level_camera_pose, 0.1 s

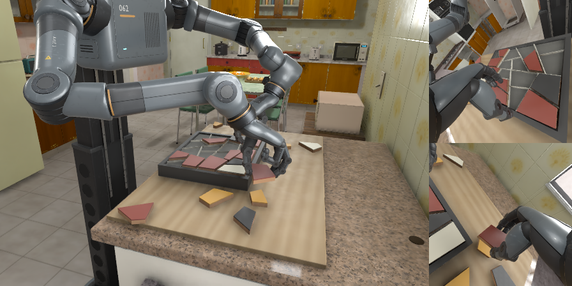R 121 319 651, 0 100 0, 100 0 10, 44, tips 17 14 124, 26 74 125, 6 75 125, -13 42 57. L 118 318 882, 0 100 -2, 87 1 49, 67, tips 17 -5 124, 27 -88 125, 6 -90 124, -13 -40 66. Base. Camera 414, 1 36 93, 100 -2 0
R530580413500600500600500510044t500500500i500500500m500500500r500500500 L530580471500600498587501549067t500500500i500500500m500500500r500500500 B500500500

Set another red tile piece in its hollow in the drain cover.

R527580428499600501600501500029t501515498i499493498m500492498 L541580480499600499596501529068t500501500i500499500m500501500
